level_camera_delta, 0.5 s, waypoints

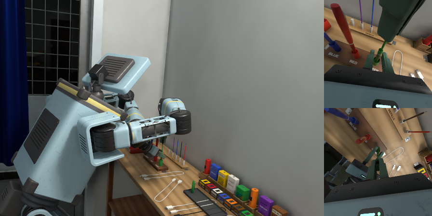R 51 508 1523, 0 100 0, 100 0 2, 9. L 51 600 1525, 66 56 51, 60 1 -80, 22. Base. Camera 678, 2 21 98, 100 -9 0

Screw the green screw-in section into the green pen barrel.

R500512500500500500491 L500500500 B500500500
